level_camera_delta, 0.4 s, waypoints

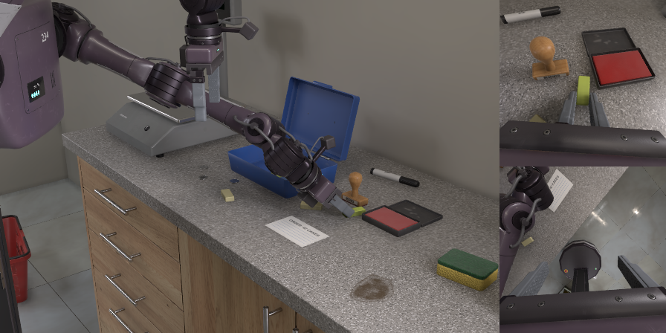R -90 377 1249, 0 100 0, -16 0 -99, 110. L 195 664 1377, 66 71 24, 34 0 -94, 19. Camera 685, -1 37 93, 100 3 0

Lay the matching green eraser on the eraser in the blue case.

R500500500 L494423508500495500481
